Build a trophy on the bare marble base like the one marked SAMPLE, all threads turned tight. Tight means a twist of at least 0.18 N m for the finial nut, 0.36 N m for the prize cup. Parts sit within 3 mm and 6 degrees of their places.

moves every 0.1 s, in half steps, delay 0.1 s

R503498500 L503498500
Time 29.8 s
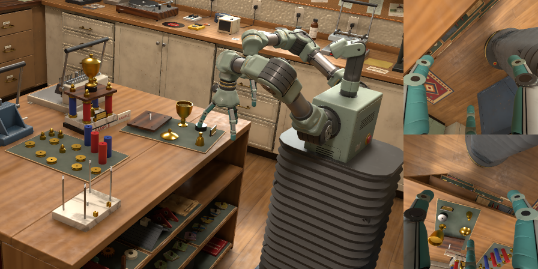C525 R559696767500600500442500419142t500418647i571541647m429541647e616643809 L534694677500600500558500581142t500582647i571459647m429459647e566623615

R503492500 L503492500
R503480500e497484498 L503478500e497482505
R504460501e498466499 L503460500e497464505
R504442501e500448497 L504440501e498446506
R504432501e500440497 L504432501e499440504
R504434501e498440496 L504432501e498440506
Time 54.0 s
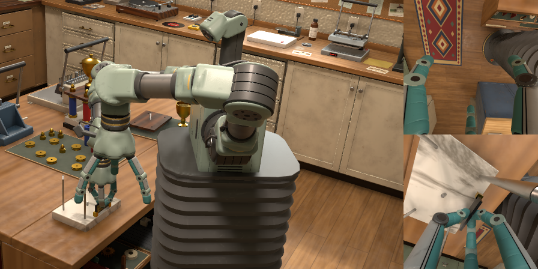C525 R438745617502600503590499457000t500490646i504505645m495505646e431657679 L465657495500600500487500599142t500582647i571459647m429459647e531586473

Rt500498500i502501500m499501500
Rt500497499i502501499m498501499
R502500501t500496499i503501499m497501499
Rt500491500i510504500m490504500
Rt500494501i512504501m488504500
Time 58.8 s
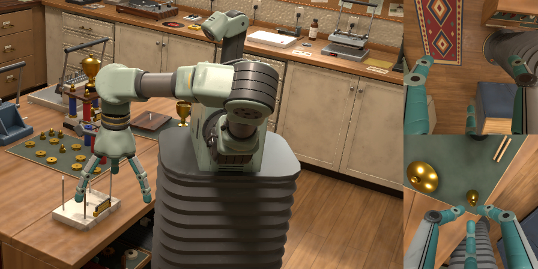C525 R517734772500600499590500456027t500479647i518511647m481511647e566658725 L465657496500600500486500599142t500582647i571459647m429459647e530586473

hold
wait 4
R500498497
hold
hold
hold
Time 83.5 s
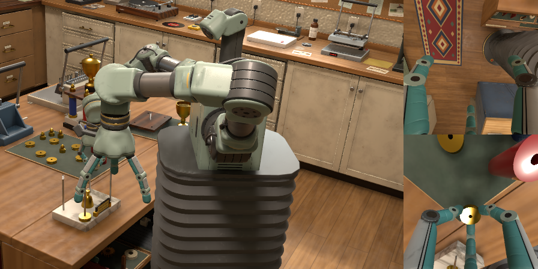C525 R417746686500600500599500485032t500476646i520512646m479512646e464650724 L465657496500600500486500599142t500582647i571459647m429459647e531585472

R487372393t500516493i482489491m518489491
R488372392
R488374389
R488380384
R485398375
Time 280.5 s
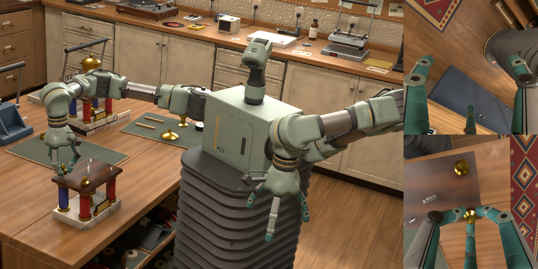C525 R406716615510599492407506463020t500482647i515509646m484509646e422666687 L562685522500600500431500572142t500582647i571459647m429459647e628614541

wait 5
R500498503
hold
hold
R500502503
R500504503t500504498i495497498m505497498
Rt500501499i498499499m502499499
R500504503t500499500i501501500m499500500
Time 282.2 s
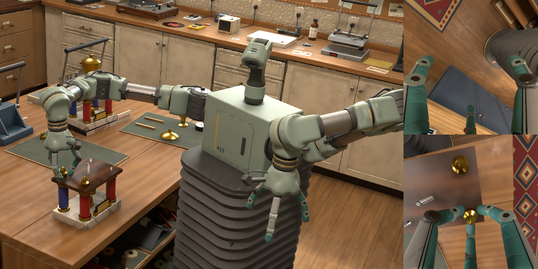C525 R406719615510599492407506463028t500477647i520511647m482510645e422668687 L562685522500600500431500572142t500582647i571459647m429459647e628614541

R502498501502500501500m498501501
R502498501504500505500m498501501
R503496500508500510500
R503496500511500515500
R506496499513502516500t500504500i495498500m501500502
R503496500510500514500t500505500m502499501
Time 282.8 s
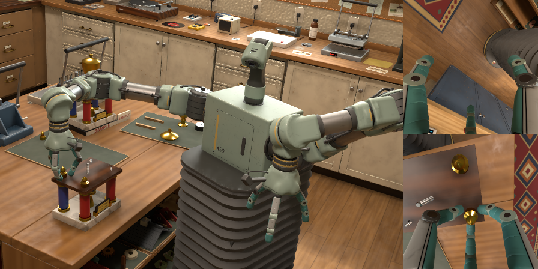C525 R406719615506600496407504463031t500476647i521511647m479512646e422667686 L562685522500600500431500572142t500582647i571459647m429459647e628614541

Rt500505500i495497500m504498501
R502498501502500504500t500505500i495497500m505497500
Rt500500499i499499500m505497500
Rt500500499i500500499m505497499
Rt500504499i495497498m502499499
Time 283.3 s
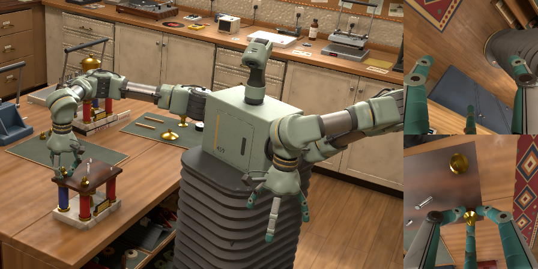C525 R406719615500600500407500464022t500480647i517510648m484509647e422665684 L562685522500600500431500572142t500582647i571459647m429459647e628614541

Rt500508498i490495496m505497497
Ri490495496m505497497
Ri491495496m506496497
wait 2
R500498503500550500500
R500498503500600500500
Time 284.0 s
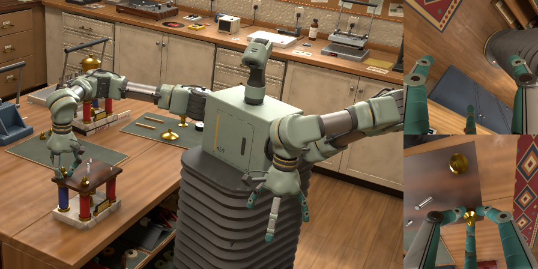C525 R406719615500600500407500464021t500481647i516509647m485509647e422665684 L562685522500600500431500572142t500582647i571459647m429459647e628614541

R500498503500642500500
R500498503500658500500
R502498501500664500500e497534490
R502498501500668500500t500507497i490495496m507495497
R502498501500668500500t500508497i489495495m508495496
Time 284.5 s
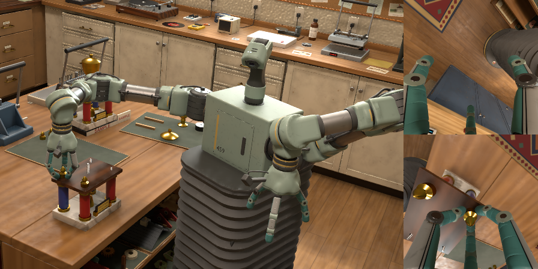C525 R406719615500600500415500552020t500481647i516508647m485509647e422669683 L562685522500600500431500572142t500582647i571459647m429459647e628614541

R502498504500668500500
R503498502500668500500m509494495
R503498502500668500500
R502498501500668500500m508494496e500538486
R502498501500668500500
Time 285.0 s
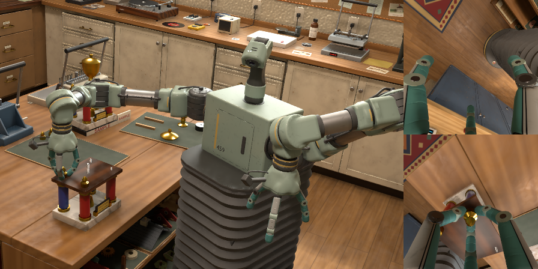C525 R406719615500600500510500600020t500482647i516508647m485509647e421675683 L562685522500600500431500572142t500582647i571459647m429459647e628613541

R502498501500670500500
R502498501500668500500
R502498501500664500500
R502498501500660500500e501518488
R502498501500656500500
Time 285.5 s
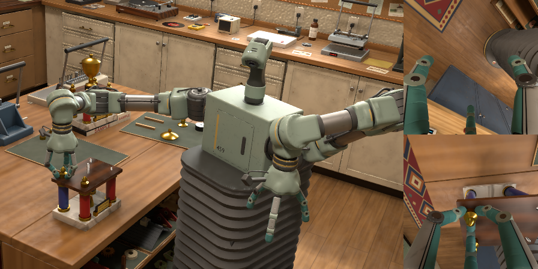C525 R407719615500600500593500536020t500482647i516509647m484509647e422681681 L562685522500600500431500572142t500582647i571459647m429459647e628613541

R502498501500654500500e499500494
R502498501500654500500t500507497i491496496m507494496
R500498503500652500500t500506498i492497497m506494497e500498497
R499498502500654500500e500502493
R499498502500652500500e500496497
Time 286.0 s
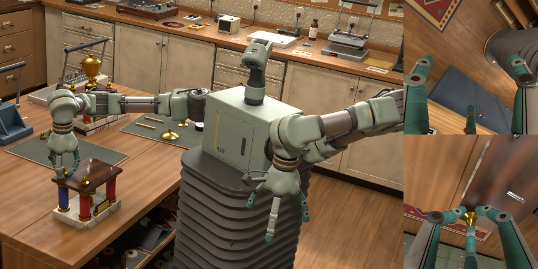C525 R407719615500600500579500439020t500482647i516509647m484509647e422683680 L562685522500600500431500572142t500582647i571459647m429459647e628614542

R499500502500654500500t500506497i491497496m507494496
R500500503500654500500i490496496e500498497
R499500502500654500500t500507496i489496495m508493495
R499500502500654500500m509492495e501504496
R500498503500648500500t500506497i491497496m507494496
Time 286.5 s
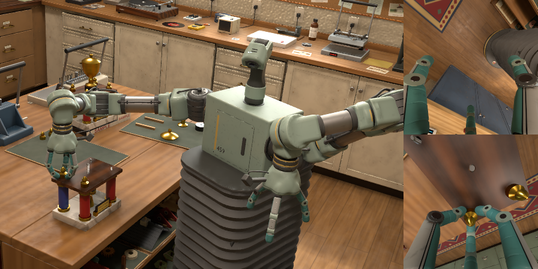C525 R407719615500600500490500400020t500482647i516509647m484509647e422683680 L562685521500600500431500572142t500582647i571459647m429459647e628614541

R500496503500576500500t500503499i496499499m503498499e499486502
R500492503500484500500t500500501i501500500m500501500e496452512
R500492503500402500500t500498500i502501500m498501500
R500492503500358500500t500497500i503501500m497502500
R500494503498342499500t500497499i503502500m496502500
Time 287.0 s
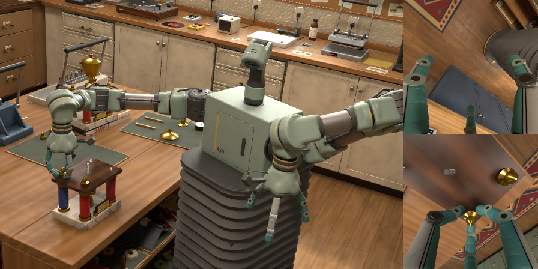C525 R406719615500600500474500403024t500480647i518510647m483510647e421679681 L562685522500600500431500572142t500582647i571459647m429459647e628614542

R502496501498336499500t500496500i504503500m496502500
R502498501500334500500
R502498501500332500500i501501499
R500498503500332500500
R502496504500332500500
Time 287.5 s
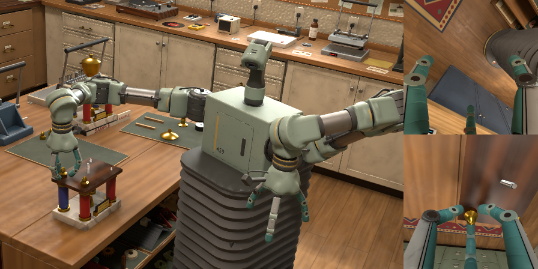C525 R406719615500600500574500433033t500476647i521512647m479512647e421671683 L562685522500600500431500572142t500582647i571459647m429459647e628614542

R502496504500332500500
R503496502500332500500
R502498501500332500500
R502498501500332500500
R502498501500332500500
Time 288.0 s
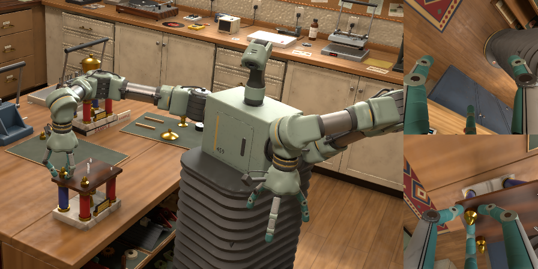C525 R406718615500600500593500536033t500475647i521512646m479513647e422666684 L562685522500600500431500572142t500582647i571459647m429459647e628614542

R502496501498332499500
R502498501498330499500
R502498501498330499500
R502498501500332500500
R502498501500332500500
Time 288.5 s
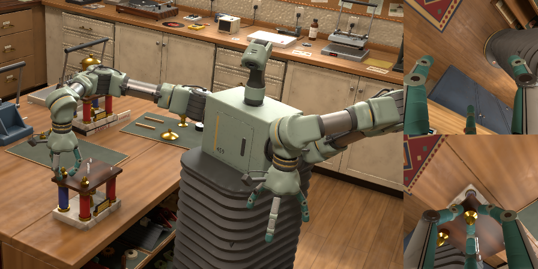C525 R407719615500600500508500600033t500475647i521512646m479513647e422662684 L562685522500600500431500572142t500582647i571459647m429459647e628614542

R502498501499332502500
R500500503500332500500
R500502503500332500500
R500504503500332500500t500504499i498499500m503498499
R502502501500332500500t500506499i496498500m505497499
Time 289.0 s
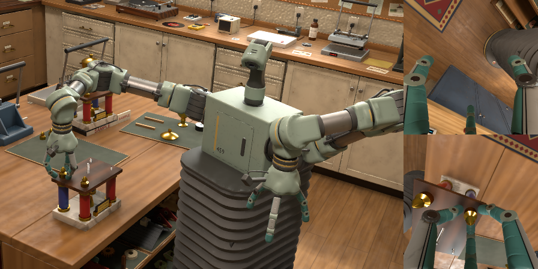C525 R406719615500600500414500551033t500476647i521512646m479512647e423658684 L562685522500600500431500572142t500582647i571459647m429459647e628614542

R502500501500334500500t500506500i496498500m505497500
R502498501500372500500t500505500i496498500m504498500
R502498501500420500500t500499500i496498500m504498500
Ri500499500m504497500
Rt500505498i497497498m504498498
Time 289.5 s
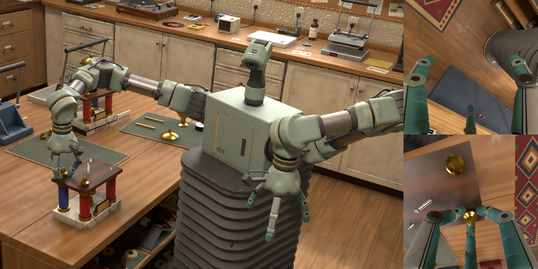C525 R406719615500600500406500467023t500480647i517510647m484509647e423655684 L562685522500600500431500572142t500582647i571459647m429459647e628614542

Rt500510497i493495496m507497496
Rt500509497
R502498501500502500500i493495496m506496496
R500498503500540500500i492494496m507495496
R500498503500588500500
R500498503500632500500
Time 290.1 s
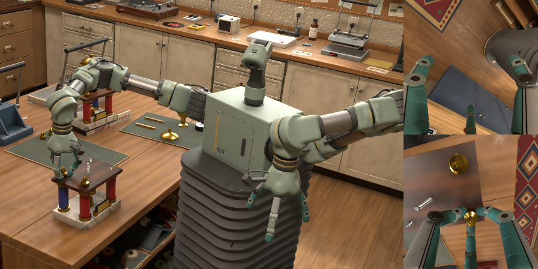C525 R407719615500600500406500467020t500482646i516509646m485509646e423655683 L562685522500600500431500572142t500582647i571459647m429459647e628614542

R500498503500654500500
R500498503499664502500
R500498503499668502500i491497496
R500498503500668500500
R500498503500668500500
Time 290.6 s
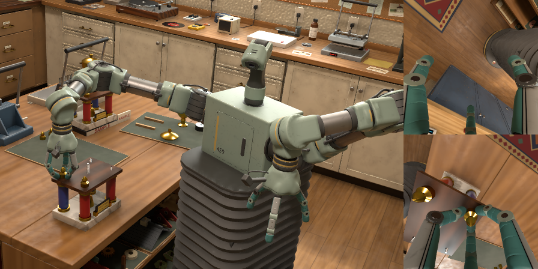C525 R407719615500600500419500558020t500482646i517509646m485509646e423658684 L562685522500600500431500572142t500582647i571459647m429459647e628614542

R500498503500668500500
R500498503500670500500
R500498503500670500500
R500498503500670500500m506494497
R502498501502668501500
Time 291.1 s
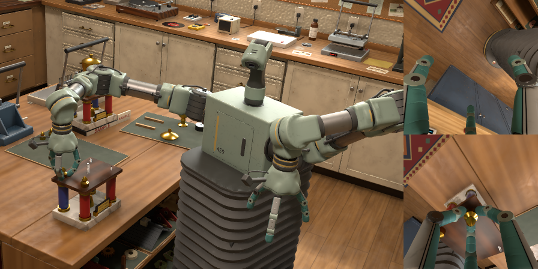C525 R407719615500600500516500599020t500482646i517509646m485509646e422662684 L562685522500600500431500572142t500582647i571459647m429459647e628614542

R503498502500668500500
R503498502501668498500
R502498501500668500500
R502498501501668498500
R502498501500668500500
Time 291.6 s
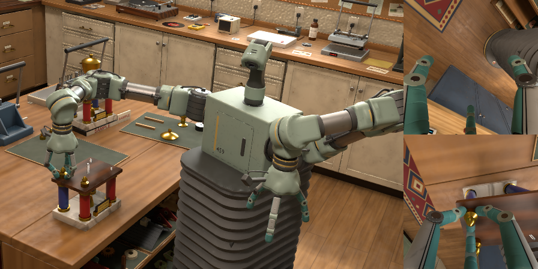C525 R407719615500600500596500529020t500482646i516509646m484509646e422666684 L562685522500600500431500572142t500582647i571459647m429459647e628614542

R502498501500670500500
R502498501500670500500
R502498501500670500500
R502498501500668500500
R502498501498668499500
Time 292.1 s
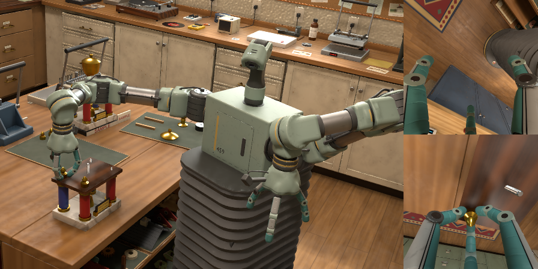C525 R407719615500600500568500427020t500482646i516509646m484509646e421671683 L562685522500600500431500572142t500582647i571459647m429459647e628614542

R502498501498668499500
R500498503498668499500
R500498503500662500500t500506498i493498497m506494497
R502494501500588500500t500502499i497499499m502497499
R502490501500492500500t500499500i500500499m499500500
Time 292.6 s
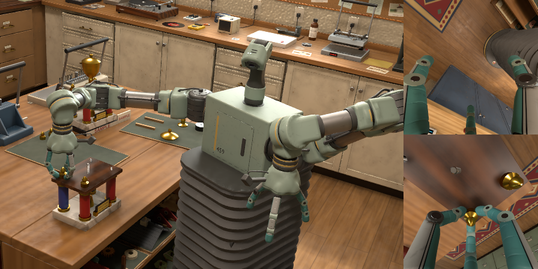C525 R407719615500600500465500406020t500482646i517509646m485509646e421677682 L562685522500600500431500572142t500582647i571459647m429459647e628614542

R502490501500406500500t500498500i501501500m498501500
R502490501498360499500t500497500i502501500m497502500
R502494501500340500500t500497500i504502500m497502500
R502496501500334500500t500497500
R502496501500332500500i502501500m498501500
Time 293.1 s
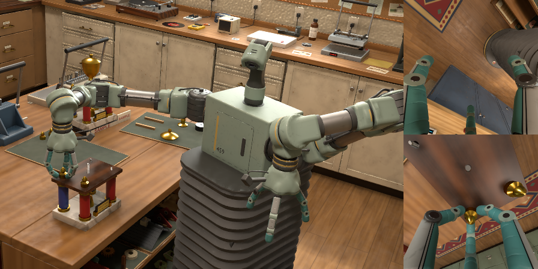C525 R407718615500600500506500400027t500478647i519511646m481511647e421674683 L562685522500600500431500572142t500582647i571459647m429459647e628614542

R500496503500332500500t500498500
R500498503500332500500
R500498503500332500500
R503498502500332500500
R502496501500332500500
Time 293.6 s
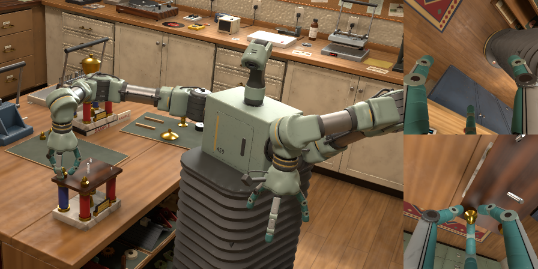C525 R406718615500600500592500461032t500476647i521512646m479512647e422668683 L562685522500600500431500572142t500582647i571459647m429459647e628614542

R502498501500332500500
R502498501500332500500
R502498501500332500500
R503496502500332500500
R502496501498332499500
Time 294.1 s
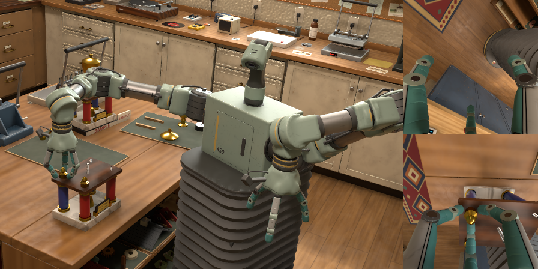C525 R407718615500600500576500565032t500476647i521512646m479512647e422663684 L562685522500600500431500572142t500582647i571459647m429459647e628614542

R500496503500332500500
R500498503500332500500
R500498503500332500500
R502500501500332500500
R502500501498332499500
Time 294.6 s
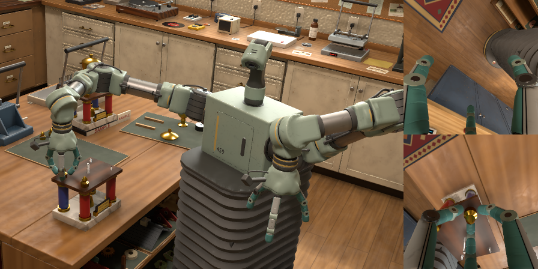C525 R407718615500600500475500597032t500476647i521512646m479512647e423659684 L562685522500600500431500572142t500582647i571459647m429459647e628614542

R502502501498332499500
R502502501500332500500t500503500i499500501m502499500
R502502501500332500500t500505500i497498501m504497500
R502500501500334500500t500505500i496498500m504497500
R502498501500370500500t500505500i495497500m505497500
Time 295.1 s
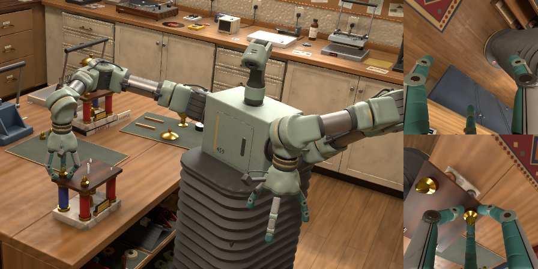C525 R407719615500600500402500520028t500478647i520511647m481511647e423656684 L562685522500600500431500572142t500582647i571459647m429459647e628614542

Rt500505500i495497500m505498500
R502498501500462500500t500501500i499499500m501500500
Rt500504498i495497497m505498497
R500500503t500507496i491495495m510495495
Ri492495495
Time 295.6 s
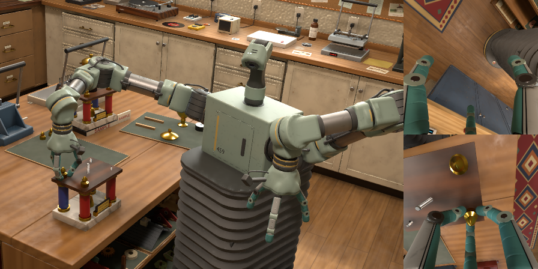C525 R407719615500600500407500464022t500481647i516510647m483509647e424654683 L562685522500600500431500572142t500582647i571459647m429459647e628614542

R500498503500504500500
R500498503500542500500i493496496m509496496
R500498503500590500500
R500498503500632500500
R499498502500654500500
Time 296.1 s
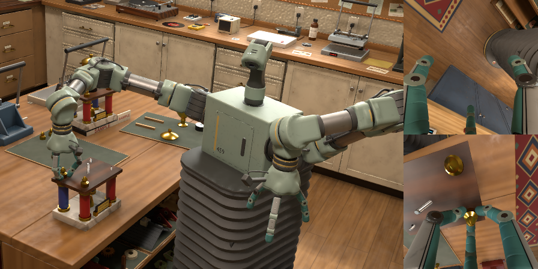C525 R407719615500600501402500479020t500482646i517508646m485509646e423655683 L562685522500600500431500572142t500582647i571459647m429459647e628614542

R499498502500664500500i491498496m507494496
R499496502499666502500
R499496502499668502500
R499496502499668502500
R499498502500670500500
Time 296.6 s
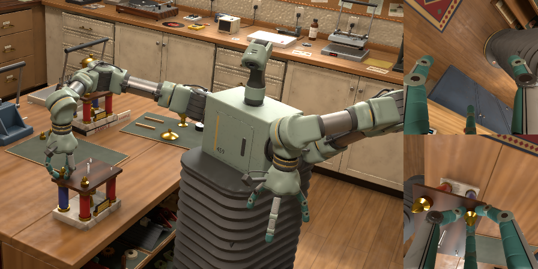C525 R406719615500600500433500574020t500482646i516508646m484508646e423658684 L562685522500600500431500572142t500582647i571459647m429459647e628614542

R499498504500670500500
R499498504500670500500i492499497
R499498504500668500500t500505498i495500499m506496497
R500498503500668500500i494500499
R502498504500668500500t500506498i494499498m508495496
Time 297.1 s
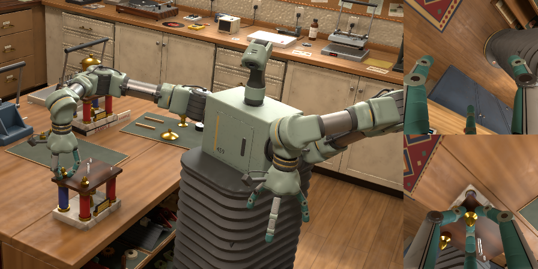C525 R406719615500600500538500593020t500482646i516509646m484509646e422662684 L562685522500600500431500572142t500582647i571459647m429459647e628614542

R502498504500668500500i493498497m509494496
R502498504500668500500t500505498i494499498m508494497
R502498504500668500500t500504498i495499498m507495497
R502498504500670500500i495500498m506495497
R503498502500670500500
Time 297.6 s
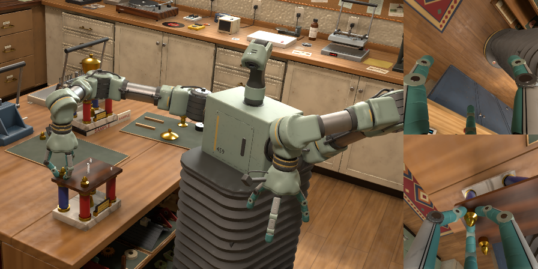C525 R406719615500600500600500507020t500483646i515509646m483510647e422667684 L562685522500600500431500572142t500582647i571459647m429459647e628614542

R502498501501670498500
R502498501501668498500m506494497
R502498501501668498500
R502498501500668500500
R502498501500668500500m507493497
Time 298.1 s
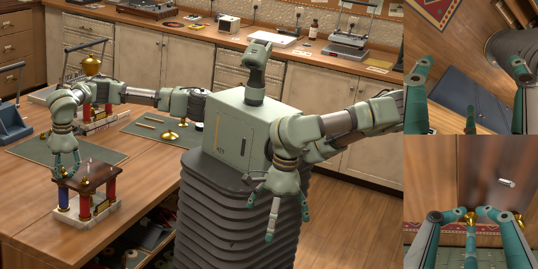C525 R407719615500600500550500414021t500483646i516510646m483510647e421672684 L562685522500600500431500572142t500582647i571459647m429459647e628614542

R502498501500668500500m507493496
R502498501500662500500i494499498m506494497e500534483
R500494503500590500500t500502499i497499499m502497499
R500490503500492500500t500499500i501500500m499500500
R500490503500406500500t500498500i501501500m498501500
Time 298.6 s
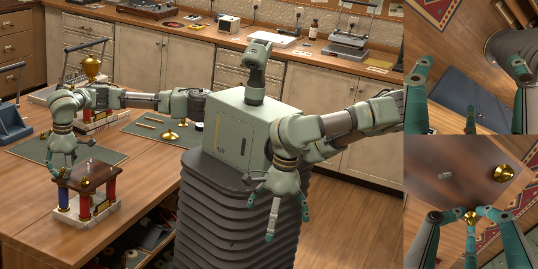C525 R407719615500600500451500413021t500482646i516510646m484510647e421678682 L562685522500600500431500572142t500582647i571459647m429459647e628614542

R500490503500358500500t500497500i502502500m497502500
R500494503500340500500t500496500i503502500m496503500
R500496503500334500500m497502500
R502496501500332500500
R500498500500332500500t500498500
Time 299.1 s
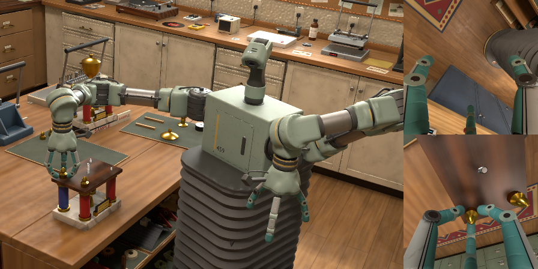C525 R407718616500600500528500404030t500478646i520512647m480512647e421672683 L562685522500600500431500572142t500582647i571459647m429459647e628614541

R502498501500332500500
R502498501500332500500
R502496501500332500500
R502496501500332500500
R502496501500332500500
